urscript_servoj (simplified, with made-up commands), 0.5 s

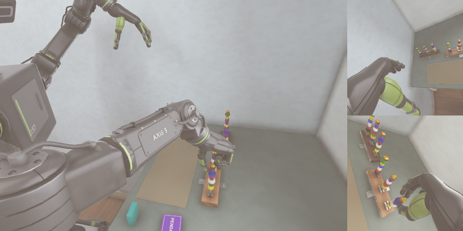R joints 100 47 -103 92 72 -55 43, 595 -223 140, 0 -1 -100, 99 17 0, 22, tips 15 28 124, 24 65 125, 6 65 125, -10 41 66, -22 40 59. L joints 137 40 -90 102 -81 95 -117, 425 140 438, 0 0 -100, -100 0 0, 96, tips 15 12 123, 21 -106 124, 4 -106 125, -13 -107 122, -28 -104 102. Torso joints 374. Base. Camera 393 -632 544, 19 86 -47, 97 -24 -4
right: servoj([1.7373, 0.8258, -1.7917, 1.6012, 1.2540, -0.9596, 0.7431])
right: rq_move(196)
right: set_thumb([0.015, 0.028, 0.124])
right: set_index([0.024, 0.065, 0.125])
right: set_middle([0.006, 0.065, 0.125])
right: set_ring([-0.010, 0.041, 0.066])
right: set_little([-0.022, 0.040, 0.059])
left: servoj([2.3988, 0.6901, -1.5681, 1.7739, -1.4094, 1.6585, -2.0493])
left: rq_move(0)
left: set_thumb([0.015, 0.012, 0.123])
left: set_index([0.021, -0.106, 0.124])
left: set_middle([0.004, -0.106, 0.125])
left: set_ring([-0.013, -0.107, 0.122])
left: set_little([-0.028, -0.104, 0.102])
set_torso([0.374])
set_base([0.000, 0.000, 0.0000])

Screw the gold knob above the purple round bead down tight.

right: servoj([1.7353, 0.8276, -1.7889, 1.5978, 1.2639, -0.9582, 0.7319])
right: rq_move(216)
right: set_thumb([0.015, 0.032, 0.124])
right: set_index([0.024, 0.061, 0.125])
right: set_middle([0.006, 0.061, 0.125])
right: set_little([-0.021, 0.039, 0.060])
set_base([0.000, 0.000, -0.0006])
